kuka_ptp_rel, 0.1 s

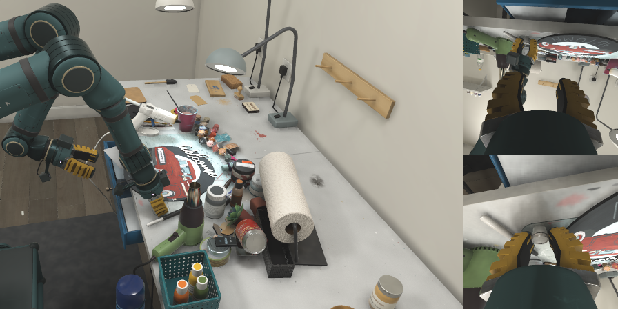R joints -16 67 -10 97 -95 14 103, 610 -48 19, 37 0 -93, 0 100 0, 26. L joints -31 70 -18 147 11 -95 3, 432 50 122, 90 -20 -37, 22 98 0, 52. Torso joints 110. Camera 382 -951 844, 36 75 -55, 93 -35 13

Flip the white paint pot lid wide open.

R: PTP_REL {A1 0.01, A2 0.23, A3 0.04, A4 -0.25, A5 0.13, A6 0.03, A7 -0.10}
R: GRIP(24.5)
L: GRIP(49.9)
